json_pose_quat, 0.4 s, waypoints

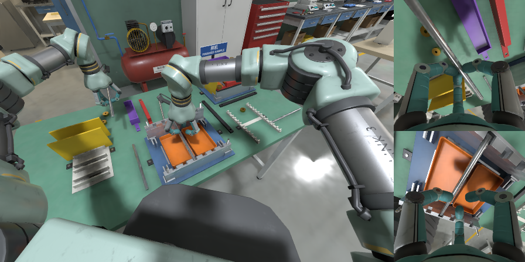R 456 142 915, 6 5 -100, 63 -78 0, 25, tips 0 -21 133, 18 10 132, -17 10 132. L 542 504 927, 0 0 -100, 62 -79 0, 7, tips 0 14 130, 7 -8 129, -6 -8 130. Base. Camera 103 19 1334, 65 13 -75, 19 -98 0
{"right": {"position": [0.456, 0.142, 0.915], "rotation": [0.015, -0.942, -0.334, -0.038], "gripper": 0.025, "thumb": [0.000, -0.021, 0.133], "index": [0.018, 0.010, 0.132], "middle": [-0.017, 0.010, 0.132]}, "left": {"position": [0.542, 0.504, 0.927], "rotation": [0.001, 0.945, 0.326, 0.000], "gripper": 0.007, "thumb": [0.000, 0.014, 0.130], "index": [0.007, -0.008, 0.129], "middle": [-0.006, -0.008, 0.130]}, "base": [0.000, 0.000, 0.000]}

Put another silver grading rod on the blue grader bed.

{"right": {"position": [0.455, 0.144, 0.915], "rotation": [0.014, -0.941, -0.335, -0.039], "gripper": 0.026, "thumb": [0.000, -0.022, 0.132], "index": [0.017, 0.011, 0.132], "middle": [-0.017, 0.010, 0.133]}, "left": {"position": [0.541, 0.506, 0.927], "rotation": [0.002, 0.945, 0.326, 0.000], "gripper": 0.000, "thumb": [0.000, 0.002, 0.124], "index": [-0.003, 0.002, 0.119], "middle": [0.004, 0.002, 0.119]}, "base": [0.013, -0.018, 0.031]}
